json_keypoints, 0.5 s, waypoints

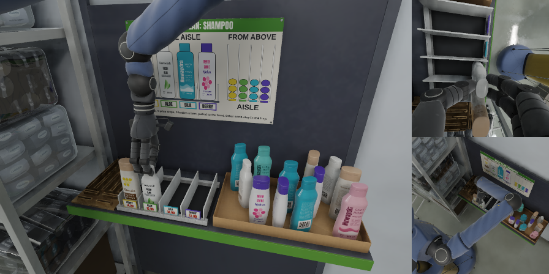R 656 -72 173, -12 0 -99, -99 -1 12, 17, tips 0 -19 176, 15 19 178, -15 20 178. Base. Camera 59 -416 605, 87 23 -45, 24 -97 -2
{"arm": {"points": [669.5, -71.8, 292.0, 673.7, -71.7, 170.7, 637.3, -72.1, 175.0], "thumb": [0.0, -19.3, 176.2], "index": [15.2, 19.5, 177.6], "middle": [-15.2, 20.1, 177.8]}, "base": [0.0, 0.0, 0.000]}

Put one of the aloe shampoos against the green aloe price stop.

{"arm": {"points": [669.5, -71.8, 290.7, 687.7, -71.5, 167.7, 623.3, -72.2, 175.3], "thumb": [0.0, -34.9, 176.2], "index": [15.2, 33.4, 177.7], "middle": [-15.2, 32.8, 177.9]}, "base": [0.0, 0.1, 0.000]}
